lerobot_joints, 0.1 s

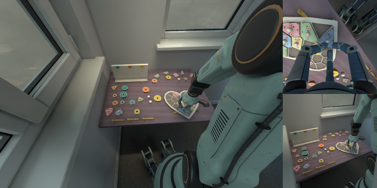R joints 36 7 131 8 36 -132, 246 -203 61, -6 0 -100, 1 100 0, 15, tips 0 -15 146, 13 8 146, -14 8 146. Torso joints 150. Base. Camera 53 183 632, 57 -21 -79, -35 -94 0
{"j1.pos": 36.1, "j2.pos": 7.4, "j3.pos": 130.9, "j4.pos": 7.8, "j5.pos": 35.5, "j6.pos": -131.8, "grip.pos": 11, "thumb_x.pos": 0.0, "thumb_y.pos": -15.2, "thumb_z.pos": 146.0, "index_x.pos": 13.4, "index_y.pos": 7.9, "index_z.pos": 146.1, "middle_x.pos": -13.9, "middle_y.pos": 8.1, "middle_z.pos": 145.8, "t1.pos": 149.9, "forward.pos": 0.0, "left.pos": 0.0, "turn_left.pos": 0.0}

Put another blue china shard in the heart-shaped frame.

{"j1.pos": 29.8, "j2.pos": 3.5, "j3.pos": 131.6, "j4.pos": 6.7, "j5.pos": 38.3, "j6.pos": -127.5, "grip.pos": 11, "thumb_x.pos": 0.0, "thumb_y.pos": -16.9, "thumb_z.pos": 146.1, "index_x.pos": 13.1, "index_y.pos": 8.2, "index_z.pos": 146.1, "middle_x.pos": -13.8, "middle_y.pos": 8.1, "middle_z.pos": 146.3, "t1.pos": 149.9, "forward.pos": 0.0, "left.pos": 0.0, "turn_left.pos": 0.0}
